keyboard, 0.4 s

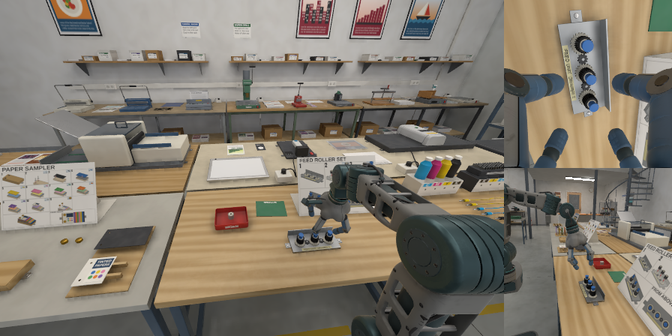R 270 530 531, 0 95 30, 70 -22 68, 79, tips 0 -49 157, 50 0 158, 0 50 158, -49 0 158. Base. Camera 702, 0 49 87, 100 0 0

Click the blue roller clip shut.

> r4 s6 i1
